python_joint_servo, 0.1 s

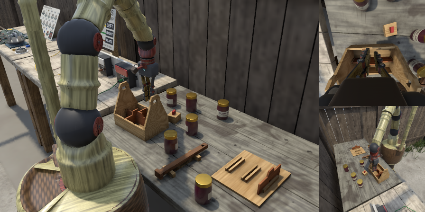R joints -52 20 27 88 1 44 28, 396 471 132, -1 0 -100, 40 -92 0, 13. Torso joints 269. Camera 14 -702 767, 30 82 -49, 93 -37 -5
arm.servo_j([-0.906, 0.355, 0.477, 1.535, 0.011, 0.773, 0.487])
arm.gripper.move(0.013)
torso.move(0.269)

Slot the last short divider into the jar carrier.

arm.servo_j([-0.810, 0.325, 0.478, 1.557, 0.003, 0.777, 0.397])
arm.gripper.move(0.028)
